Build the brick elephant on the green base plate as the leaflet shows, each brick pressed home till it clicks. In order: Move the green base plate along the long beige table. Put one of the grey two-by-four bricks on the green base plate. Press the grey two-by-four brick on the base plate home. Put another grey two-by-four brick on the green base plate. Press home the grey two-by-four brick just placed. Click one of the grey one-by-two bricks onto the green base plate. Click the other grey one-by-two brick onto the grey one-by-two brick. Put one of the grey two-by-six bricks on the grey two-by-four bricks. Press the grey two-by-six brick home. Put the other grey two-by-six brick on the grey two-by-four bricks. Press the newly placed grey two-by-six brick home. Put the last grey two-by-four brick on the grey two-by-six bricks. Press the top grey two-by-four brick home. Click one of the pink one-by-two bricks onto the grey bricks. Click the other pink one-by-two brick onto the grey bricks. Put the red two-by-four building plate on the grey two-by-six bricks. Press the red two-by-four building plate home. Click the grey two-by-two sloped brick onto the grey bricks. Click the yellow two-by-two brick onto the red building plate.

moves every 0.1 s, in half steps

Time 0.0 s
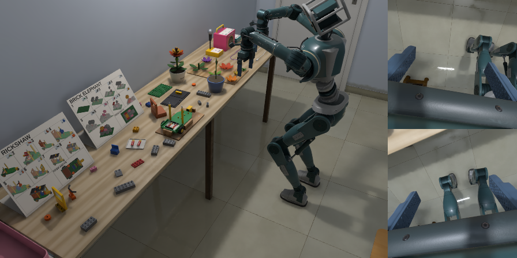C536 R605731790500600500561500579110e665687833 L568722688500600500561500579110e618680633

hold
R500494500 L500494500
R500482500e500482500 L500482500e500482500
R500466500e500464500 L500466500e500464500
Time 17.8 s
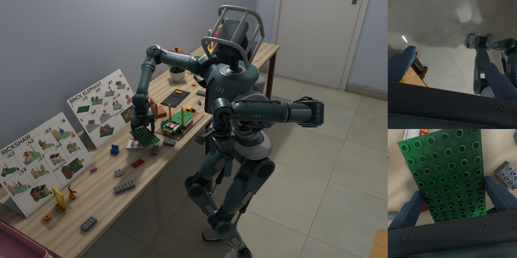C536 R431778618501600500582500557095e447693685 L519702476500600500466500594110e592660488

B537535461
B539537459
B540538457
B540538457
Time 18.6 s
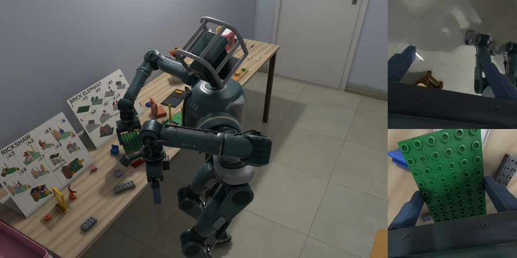C536 R414778607501600500594500535095e446693669 L464702447500600500490500600110e541660443

B531530466
B528527470
B524524474
B520520479
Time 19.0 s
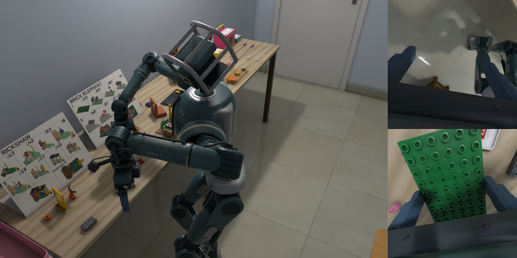C536 R408778605501600500596500527095e445693663 L444702441500600500499500600110e519660430

B515515483
B510510488
B505506494
hold
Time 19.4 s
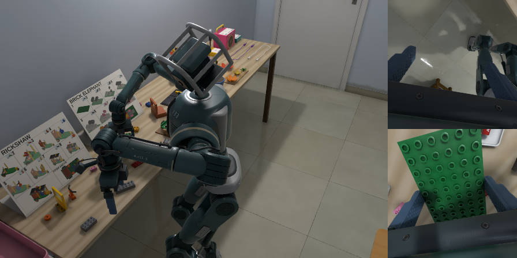C536 R406778604501600500597499524095e445693661 L437702439500600500502500600110e510660425

hold
hold
hold
hold
hold
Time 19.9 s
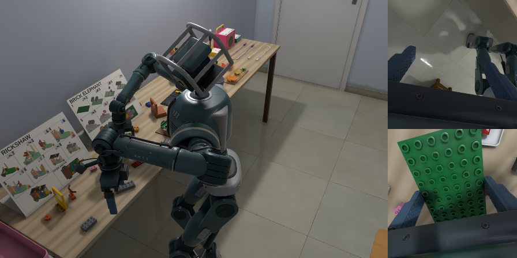C536 R406778604501600500597500524095e444693660 L437702439500600500501500600110e510660425

R491502479
R480504456
R468504432
R461504418
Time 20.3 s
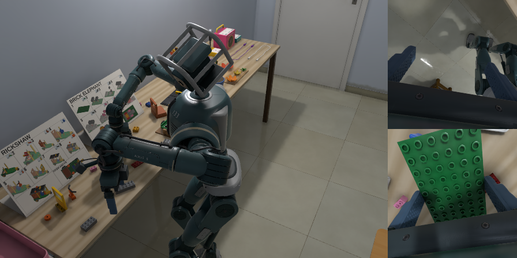C536 R402778596501600500597499524095e438694654 L437702439500600500501500600110e510660425

R459506409
R458506405500498502500
R456508404
R456506406e458512405
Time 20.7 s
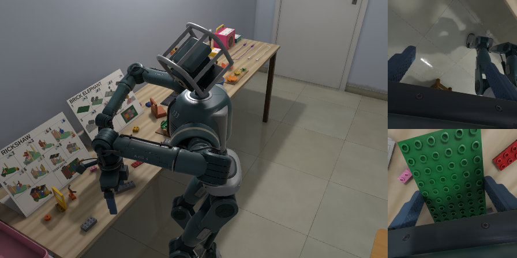C536 R393780577500600500597500525095e428697636 L437702439500600500501500600110e510660425

R458508407
R457508409
R460516413
R465526421
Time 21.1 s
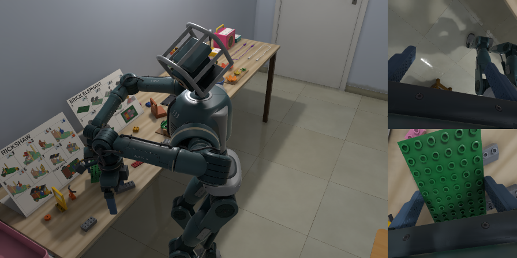C536 R386782560500600500597500525095e422701617 L437702439500600500501500600110e510660425

R471542435498498500500
R477552453
R486552476
R494544490
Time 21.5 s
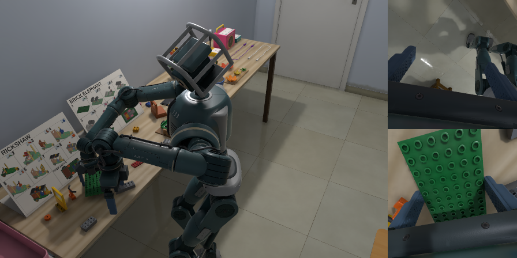C536 R380792547501600500597499526095e422710603 L437702439500600500501500600110e510660425

R498526500
hold
hold
hold
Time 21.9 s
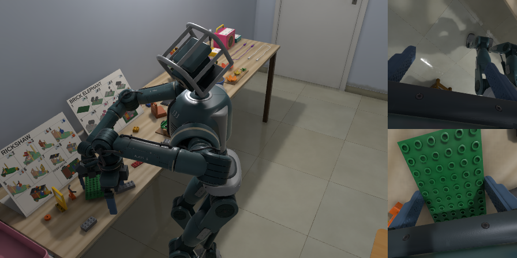C536 R380795547500600500597500526095e422712602 L437702439500600500501500600110e510660425

R500508500
R500516500
R500522500
R500518500
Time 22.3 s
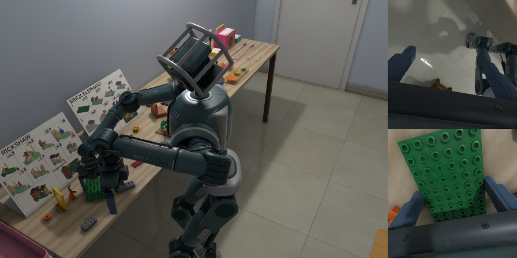C536 R379798547500600500597500526095e422713601 L437702439500600500501500600110e510660425

R502512500
hold
R500502500
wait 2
R500504500
R500508500
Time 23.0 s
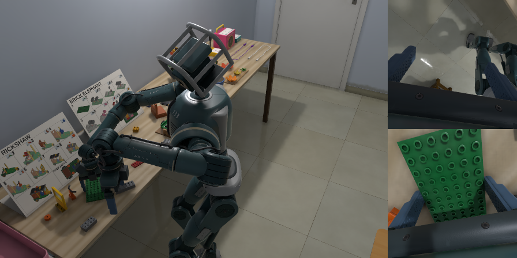C536 R379799547500600500597500526095e423714600 L437702439500600500501500600110e510660425

R500510500
R500500500500500500500
hold
hold
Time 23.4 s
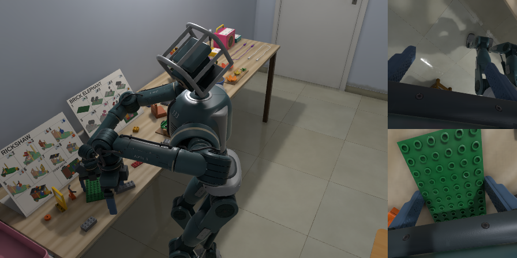C536 R379799547500600500597500526095e422714600 L437702439500600500501500600110e510660425

hold
hold
hold
R500500500500500500513
hold
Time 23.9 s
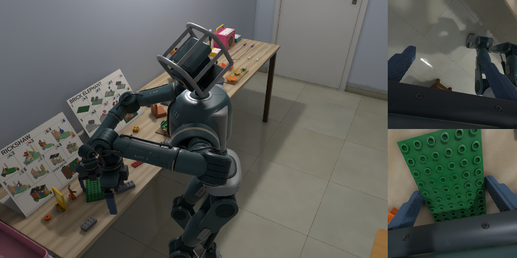C536 R379799547500600500597500526104e423714600 L437702439500600500501500600110e510660425

hold
hold
R500494500
R500474500
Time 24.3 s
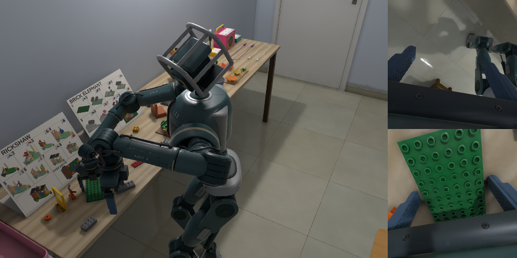C536 R380798547500600500597500526108e422714600 L437702439500600500501500600110e510660425

R503450503
R516434517498504500500
R535434534496508499500
R554452555494512499500
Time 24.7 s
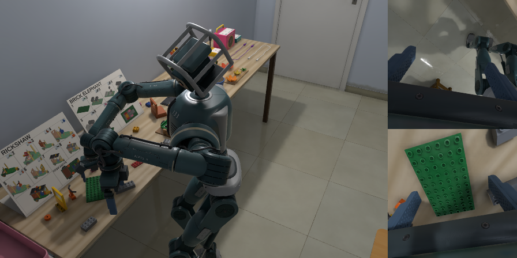C536 R384786552500600498597501522108e421706610 L437702439500600500501500600110e510660425

R569476567494514499500
R576492575495516497500
R578498576493516496478
R580502576492516498500
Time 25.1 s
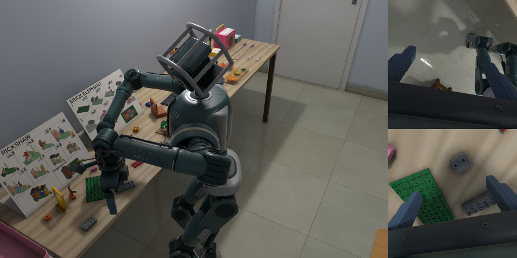C536 R398784565500600494599500513102e425700631 L437702439500600500501500600110e510660425

R580502576494516499500
R578500576494516499500e549486589
R578502576494516499500
R578502576494516499500
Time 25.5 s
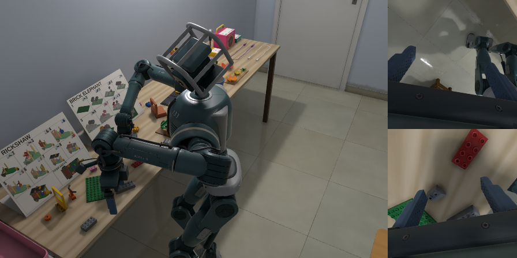C536 R414784580500599489600500501086e436698651 L437702439500600500501500600110e510660425

R576500575494516499500
R575500577494516499500
R577502578494516500500
R576502575494514500500
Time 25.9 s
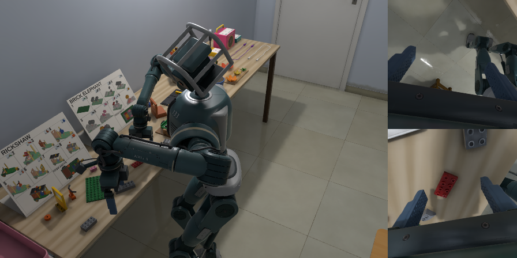C536 R433784598498599484599500488086e455699669 L437702439500600500501500600110e510660425

R576500575494514500500
R578500576494516499500
R578500576494516500500
R576502575494516500500
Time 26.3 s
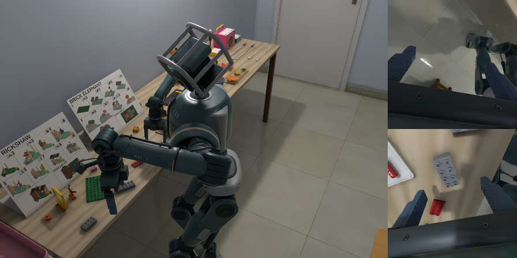C536 R449784613495598479597500477086e486701682 L437702439500600500501500600110e510660425

R572506574494516500500e672502505
R567514569496514499500
R559524561498512500500
R540532539498508501500
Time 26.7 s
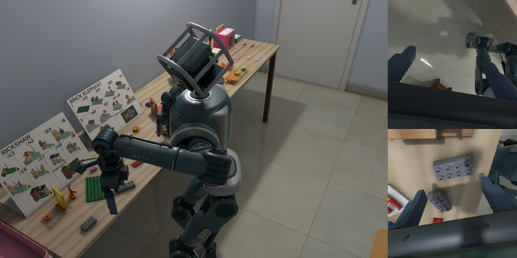C536 R462787626492597476595500468086e517700680 L437702439500600500501500600110e510660425

R520534520
R506522508
hold
hold
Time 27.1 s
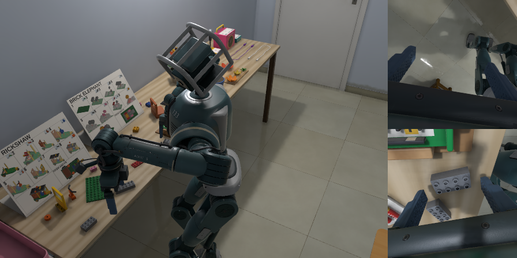C536 R463791628492597475595500467086e520699680 L437702439500600500501500600110e510660425

R499502498e488498505
R497514497500502500500e475496508
R497526497e463498509
R499530496e463500509
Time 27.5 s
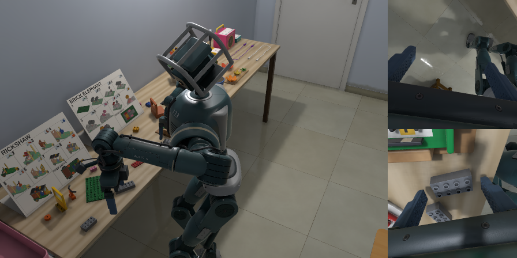C536 R463794627491597476594500466086e515699681 L437702439500600500501500600110e510660425

R501526496e469502507
R500516500e483502504
R500506500e493500502
Re500500500
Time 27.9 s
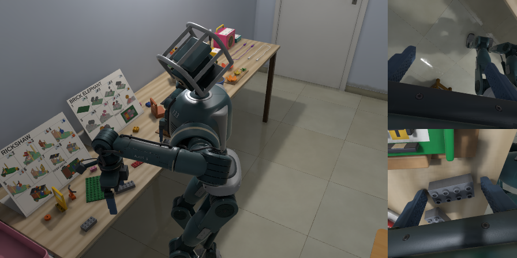C536 R463797627491597476594500466086e511699682 L437702439500600500501500600110e510660425

R500498500498500500460
R500500500498500500460
R500500500500500500460
R500500500500500500460
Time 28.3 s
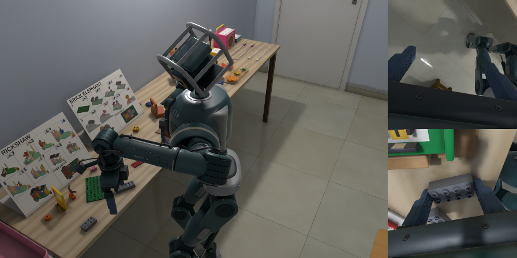C536 R463797627492597475594500466063e511699682 L437702439500600500501500600110e510660425

R500500500500500500460
R500500500500500500490
R500496500500500500490
R500476500500500500490
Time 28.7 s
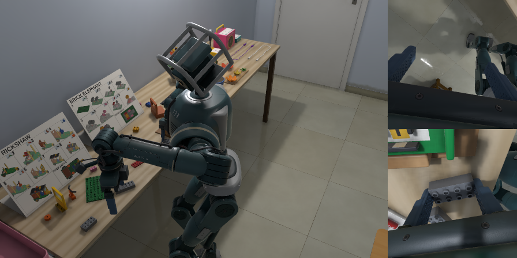C536 R463796627492596475594500466063e511699682 L437702439500600500501500600110e510660425

R497452497
R483436485500496500500
R465434468500492500500
R443452448500488498500
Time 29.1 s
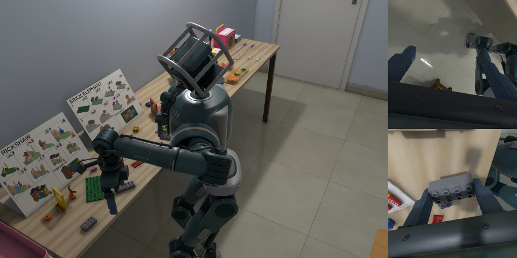C536 R458784623492596475595500470063e514698681 L437702439500600500501500600110e510660425

R426476434500486500500
R419492428500484500500
R420498426500484500500
R420498424500484502500
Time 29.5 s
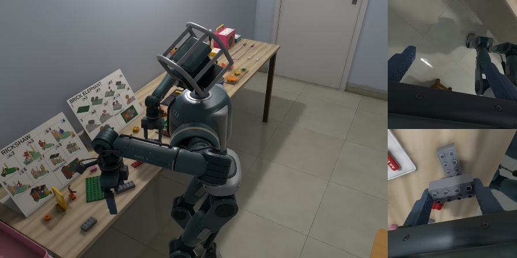C536 R442782608496597475598499481063e486703681 L437702439500600500501500600110e510660425

R420500424500484502500
R420500426498484501500
R420498426498484500500
R420498426500484500500
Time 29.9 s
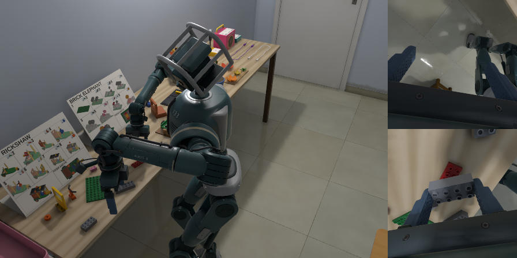C536 R425782592499597474600499493063e460706672 L437702439500600500501500600110e510660425

R420500426500484502500e406506432
R421500428500484502500e417502431
R421500428498484500500e424502427
R422498426498484500500e431506422
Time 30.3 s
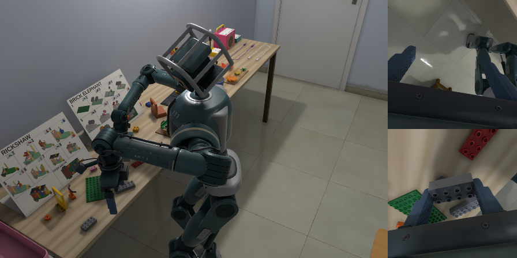C536 R408782577503596474600499504063e441707657 L437702439500600500501500600110e510660425

R420498426500484502500
R421500428500484502500
R421502428500484502500
R425506431500486500500
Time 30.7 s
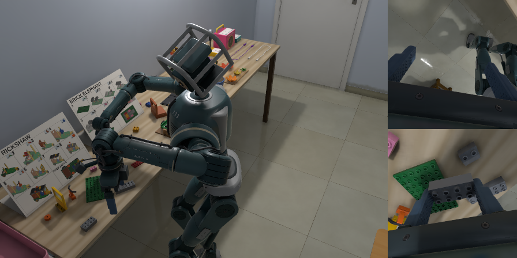C536 R391782562505597474599499516063e429709639 L437702439500600500501500600110e510660425

R428514434500486500500
R436528442500488502500
R448542452500490502500
R470548472500494502500
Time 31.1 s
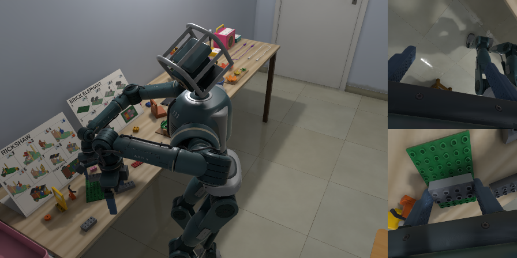C536 R379788551508596475597499525063e424715620 L437702439500600500501500600110e510660425

R486544490
R496528501
hold
hold
hold
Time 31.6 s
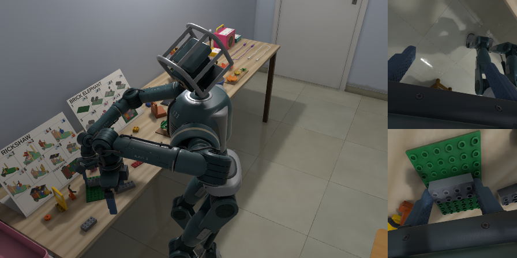C536 R378793550507596475597500525063e424718616 L437702439500600500501500600110e510660425

R502500500502498500500
R504500499
R505500497501498502500
R502504499
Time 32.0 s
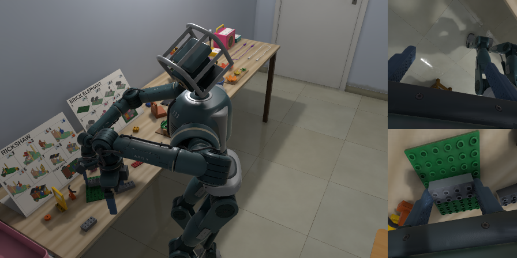C536 R379793550507597476597500526063e424718616 L437702439500600500501500600110e510660425

R500508500
R500512502
R498508501
hold
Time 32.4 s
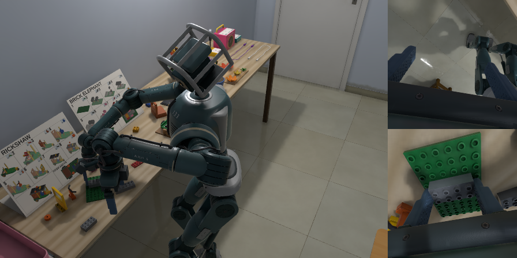C536 R379795550506597476597501526063e424719616 L437702439500600500501500600110e510660425

R500504498
R501504496
R504504499
R504506501
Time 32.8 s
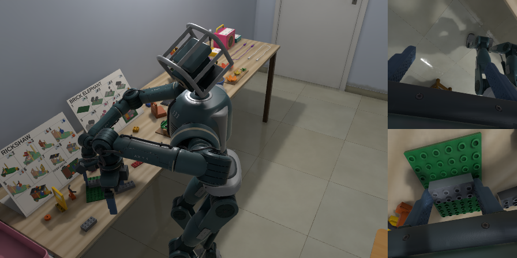C536 R379795550506597476597501526063e424719616 L437702439500600500501500600110e510660425

R501510502
R500514502
R500516502
hold
R500512502
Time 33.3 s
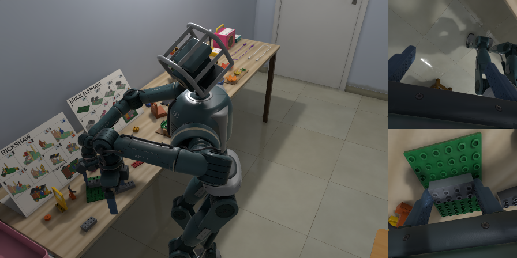C536 R379795550506597475597500526063e424719615 L437702439500600500501500600110e510660425

R500510502
hold
hold
R500500502
R500492502
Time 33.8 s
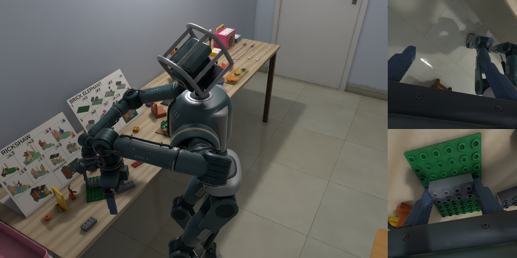C536 R379794550506597476597500526063e424719616 L437702439500600500501500600110e510660425

R500492500
R500496498
R500506498
R500510498
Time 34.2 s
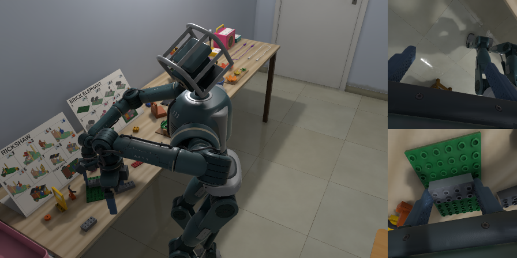C536 R379794550506597476597501526063e424718616 L437702439500600500501500600110e510660425

R500508500
R498504501
R498504500
R501506496
